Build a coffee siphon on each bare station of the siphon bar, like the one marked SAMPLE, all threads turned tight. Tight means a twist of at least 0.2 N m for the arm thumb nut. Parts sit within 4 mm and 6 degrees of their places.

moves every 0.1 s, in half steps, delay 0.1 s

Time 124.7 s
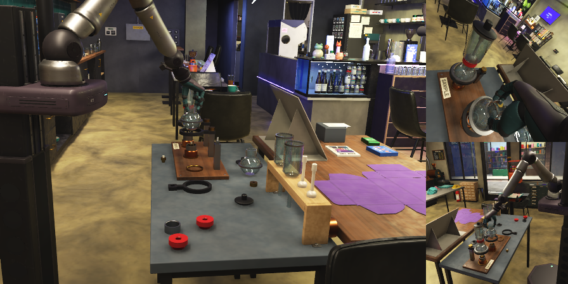C516 R479585678500600501570500571036t515522624i523573625m506573625r490543556l478542551e426463617

R496542498
R498536499500500500500
R498528499t500511498
R499522497t500508498i500496499m500496499
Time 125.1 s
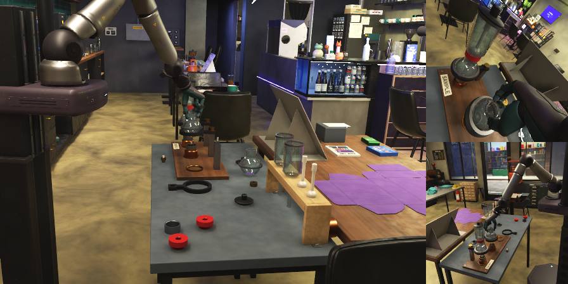C516 R479592678500600501570500571036t515522624i523573625m506573625r490543556l478542551e430467618

R496514498t500503500i500499500m500499500
Rt500499500i500501500m500501500
R497500497t500497500i500503500m500503500
Rt500496500i500505500m500505500
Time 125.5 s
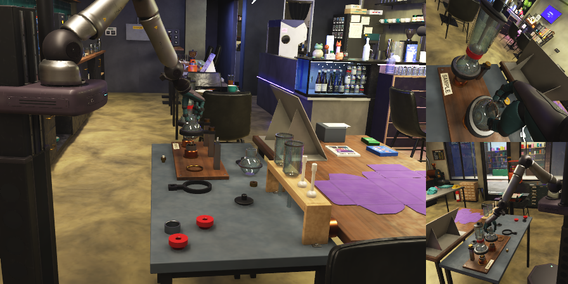C516 R479594679500600501570500571040t515520624i524575625m506575625r490543556l478542551e431468619

Rt500493500i500506500m500507500r500498503l500500503
Rt500495500i500503500m500503500r500499503l500499503
Rr500498506l501498506
Rr500499503l501499503
